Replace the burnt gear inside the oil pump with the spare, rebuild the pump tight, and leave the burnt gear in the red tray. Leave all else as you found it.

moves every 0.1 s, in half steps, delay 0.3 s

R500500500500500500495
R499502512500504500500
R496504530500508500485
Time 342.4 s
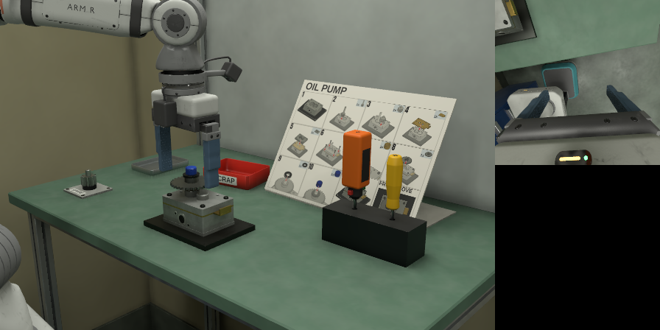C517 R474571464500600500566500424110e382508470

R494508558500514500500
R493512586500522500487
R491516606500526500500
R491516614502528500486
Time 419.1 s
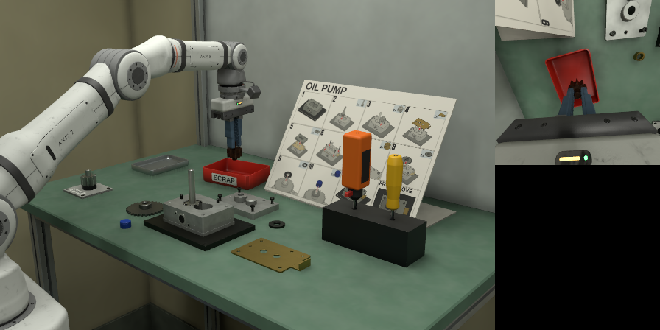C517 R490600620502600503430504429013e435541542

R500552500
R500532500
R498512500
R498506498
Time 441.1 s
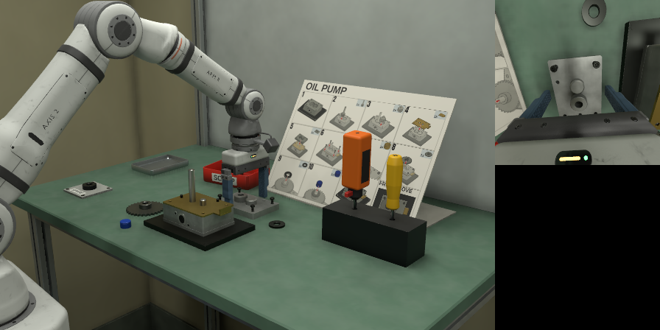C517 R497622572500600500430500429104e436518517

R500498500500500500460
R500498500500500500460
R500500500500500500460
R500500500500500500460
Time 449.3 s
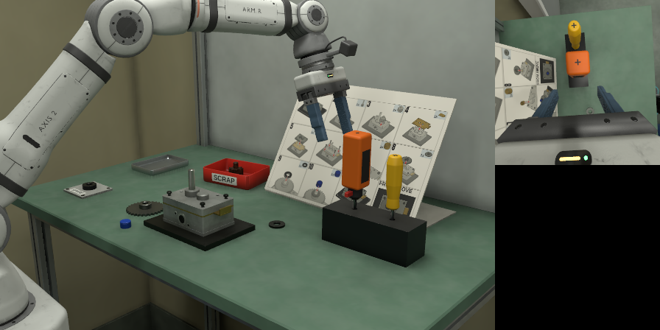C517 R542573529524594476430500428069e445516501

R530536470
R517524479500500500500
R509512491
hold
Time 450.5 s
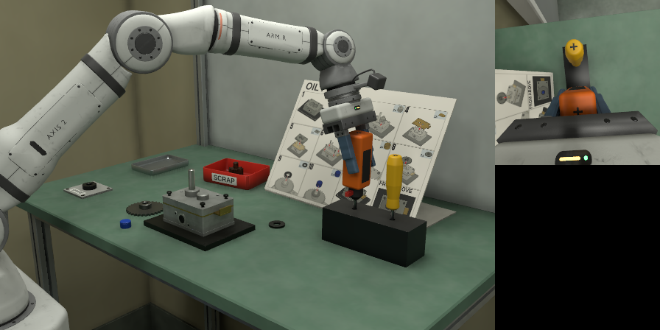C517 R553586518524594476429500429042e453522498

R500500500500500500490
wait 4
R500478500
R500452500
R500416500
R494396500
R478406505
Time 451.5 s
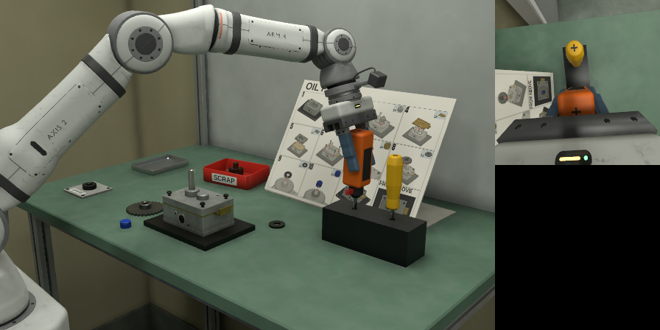C517 R553584518523594476429499429042e453522498

R455432513
R426464521
R402486528498500498500
R390498529
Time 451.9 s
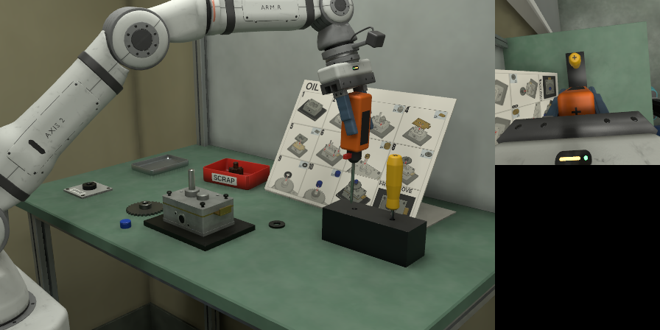C517 R550566519524594476429500429042e452520498

R386498531
R388498533
R388498533
R386498533
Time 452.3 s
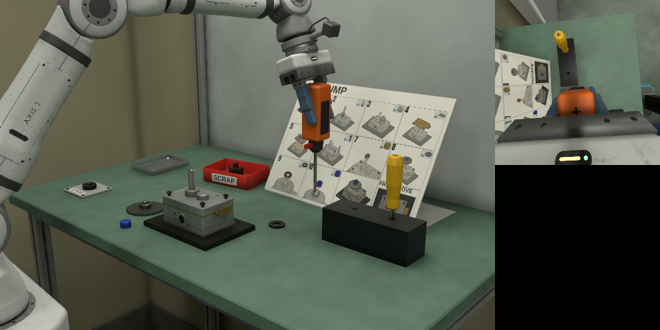C517 R531564525526593475429500429042e436508496

R388498531
R394498529
R404500528500500500500
R428502521
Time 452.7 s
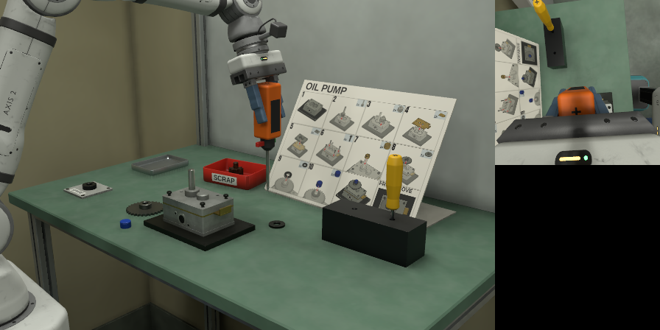C517 R507564532525593475429500429042e419499493

R455502513
R482502507
hold
hold
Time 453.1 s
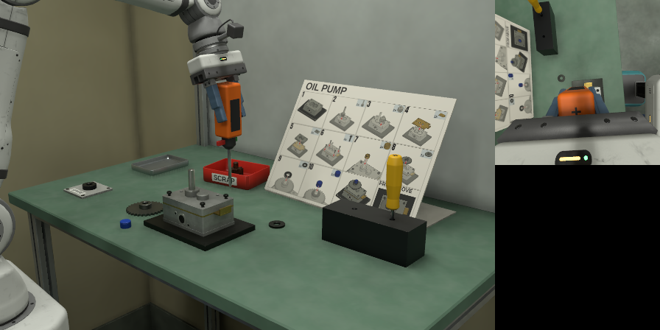C517 R489564537526593475429501429042e406494489

hold
R500504498
R500512498
R500516500
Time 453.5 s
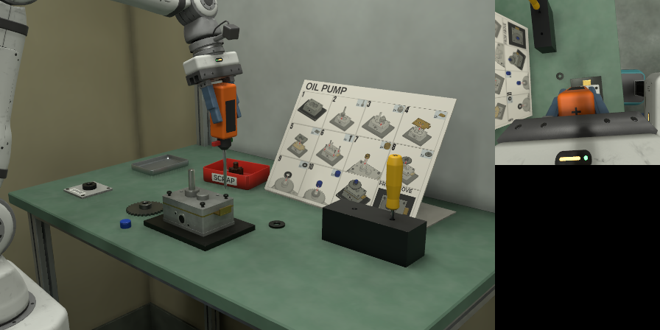C517 R488565537525593475429500429042e406494489

R500516500
R500516500
R500514500
R500514500
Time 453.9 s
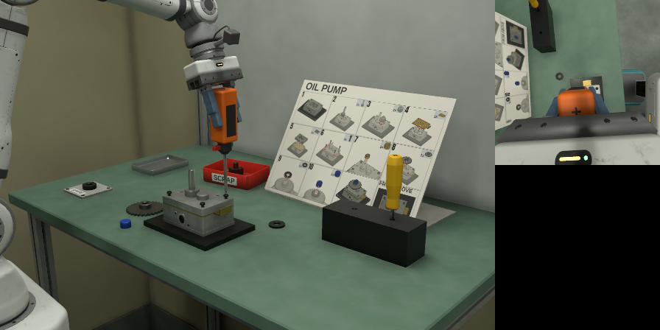C517 R488568537525593475429500429042e406494490

R500516502
hold
hold
R502518500
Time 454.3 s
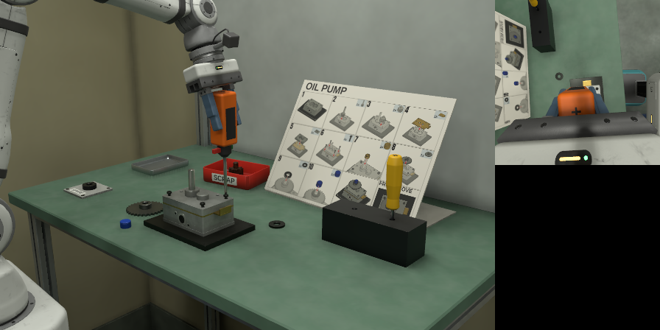C517 R488569537526593475429501429042e406494490

hold
hold
hold
R502518500
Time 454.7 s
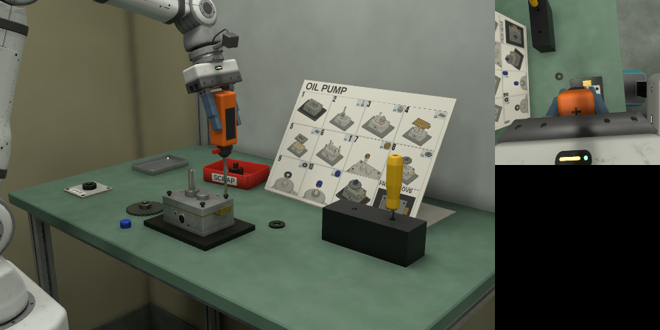C517 R488569537526593475429501429042e406494490

hold
R502518500
hold
R502518500
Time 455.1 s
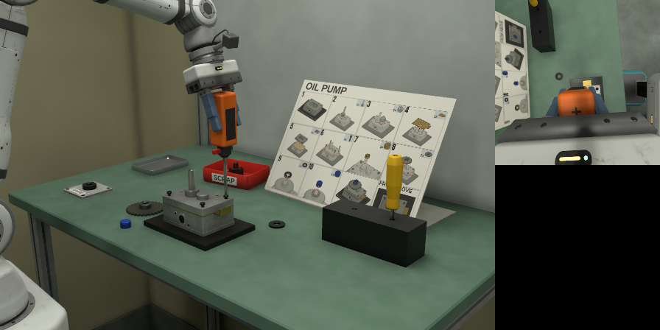C517 R488569537526593475429501429042e406494490

hold
R502518502
hold
R502518500
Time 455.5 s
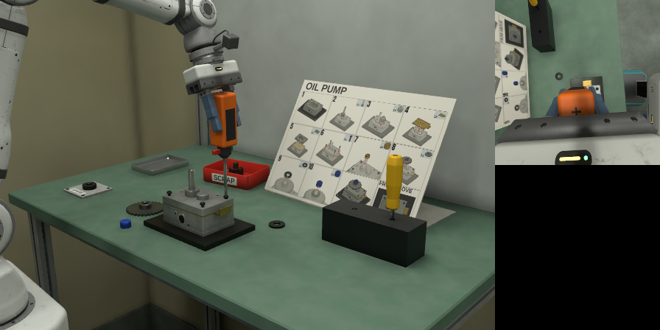C517 R488569537526593475429501429042e406494490

R502518500
hold
R502518500
hold
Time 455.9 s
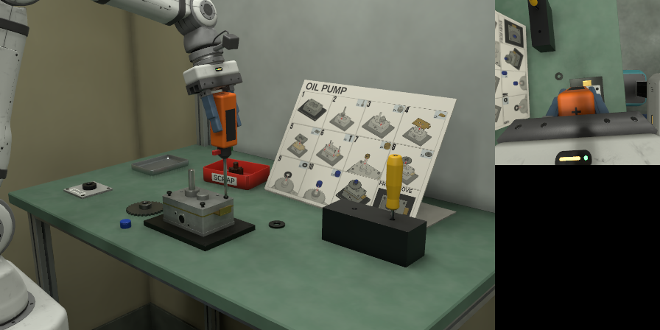C517 R488569537526593475429501429042e407494490

hold
hold
hold
hold
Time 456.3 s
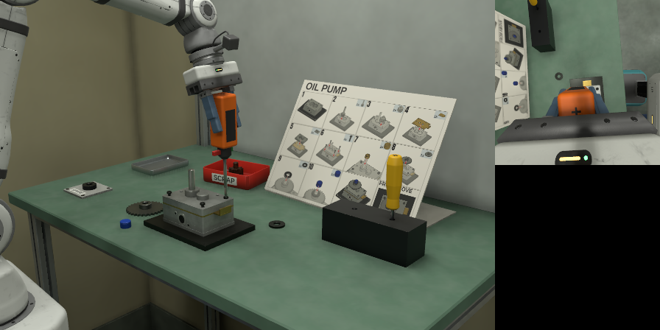C517 R488570537526593475429501429042e407494490

hold
hold
hold
hold
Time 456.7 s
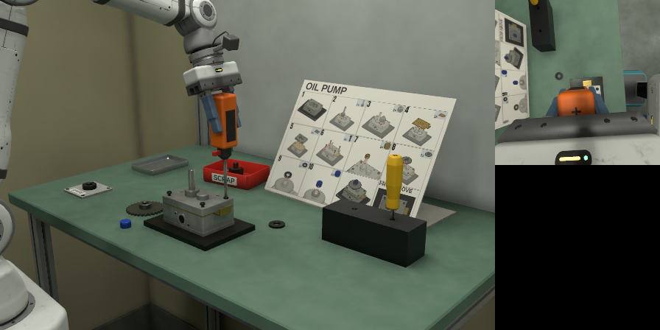C517 R488570537527593475431501428042e406494490

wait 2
R500498500
R500482500
R490468499
R474456498
